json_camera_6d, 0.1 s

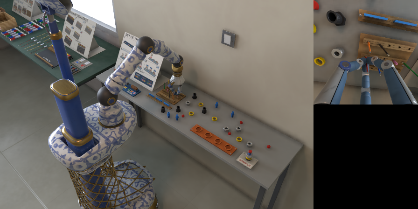R 138 -78 2002, 4 76 65, -43 -57 70, 0, tips 0 -6 146, 7 4 146, -7 4 146. Base. Camera 2099, -4 -75 -66
{"arm": {"position": [0.138, -0.078, 2.002], "rotation": [-0.903, 0.309, -0.300, -0.428, -0.574, 0.698], "gripper": 0.000, "thumb": [0.000, -0.006, 0.146], "index": [0.007, 0.004, 0.146], "middle": [-0.007, 0.004, 0.146]}, "base": [0.000, 0.000, 0.000]}

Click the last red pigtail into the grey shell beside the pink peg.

{"arm": {"position": [0.137, -0.081, 1.999], "rotation": [-0.903, 0.309, -0.300, -0.428, -0.574, 0.698], "gripper": 0.000, "thumb": [0.000, 0.001, 0.142], "index": [-0.003, -0.002, 0.140], "middle": [0.003, -0.002, 0.140]}, "base": [0.000, 0.000, 0.000]}
